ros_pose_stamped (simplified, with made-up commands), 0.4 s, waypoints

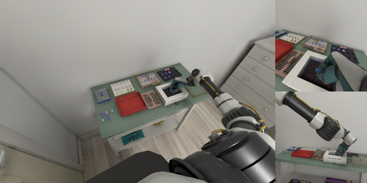R 446 -505 51, 4 47 -88, 100 -7 0, 0, tips 15 34 124, 16 56 127, 6 44 70, -10 40 62, -21 40 56. Base. Camera 67 -41 691, 57 -29 -77, -45 -89 0
pose: {position: {x: 0.4460, y: -0.5054, z: 0.0509}, orientation: {x: -0.711, y: -0.660, z: -0.179, w: 0.165}}
gripper: {position: 0.0004}
thumb: {thumb_x: 0.0153, thumb_y: 0.0344, thumb_z: 0.1241}
index: {index_x: 0.0158, index_y: 0.0560, index_z: 0.1265}
middle: {middle_x: 0.0063, middle_y: 0.0436, middle_z: 0.0699}
ring: {ring_x: -0.0098, ring_y: 0.0401, ring_z: 0.0620}
little: {little_x: -0.0209, little_y: 0.0400, little_z: 0.0558}
base: {forward: 0.0000, left: 0.0000, turn_left: 0.000}

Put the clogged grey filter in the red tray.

pose: {position: {x: 0.4460, y: -0.5054, z: 0.0659}, orientation: {x: -0.711, y: -0.661, z: -0.176, w: 0.163}}
thumb: {thumb_x: 0.0162, thumb_y: 0.0487, thumb_z: 0.1191}
index: {index_x: 0.0190, index_y: 0.0376, index_z: 0.1191}
middle: {middle_x: 0.0063, middle_y: 0.0436, middle_z: 0.0655}
ring: {ring_x: -0.0097, ring_y: 0.0399, ring_z: 0.0579}
little: {little_x: -0.0209, little_y: 0.0399, little_z: 0.0534}
base: {forward: -0.0002, left: -0.0001, turn_left: 0.000}
